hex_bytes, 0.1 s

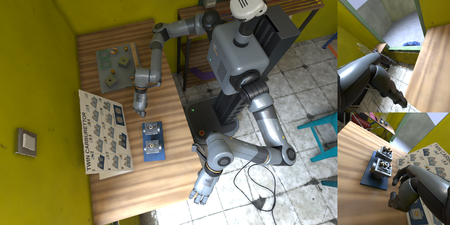R -168 953 413, -1 100 0, -25 0 -97, 7, tips 17 30 108, 25 63 109, 6 44 75, -13 40 66. L 97 826 23, -1 100 0, 39 0 92, 96, tips 17 13 122, 29 -106 123, 6 -107 125, -18 -107 121. Base. Camera 1064, -3 92 39, 100 3 0

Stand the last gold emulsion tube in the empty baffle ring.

75C6B1832800800800EC9800800800800800800800800800800800800800800800800800800000800800800800800800800800800800800800800800800
